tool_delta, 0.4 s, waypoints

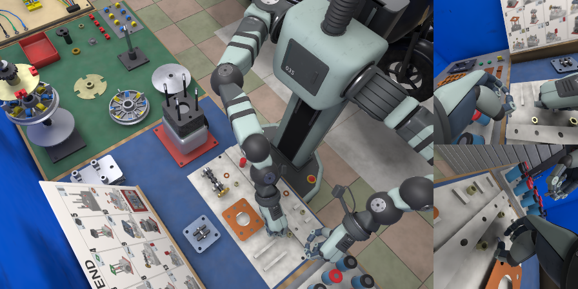R 185 870 217, -12 99 -8, 53 0 -85, 8, tips 14 25 90, 15 54 92, 6 37 62, -8 34 55. L 251 772 150, -45 87 21, 42 0 91, 0, tips 15 -29 90, 16 -46 92, 5 -36 57, -8 -35 51. Base. Camera 880, 3 88 48, 100 -4 0

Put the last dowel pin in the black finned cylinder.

R503500512500514501501t500500500i500500500m500500500r500500500 L500500500500500500500t501497499i500503499m500500501r500500500 B500500500
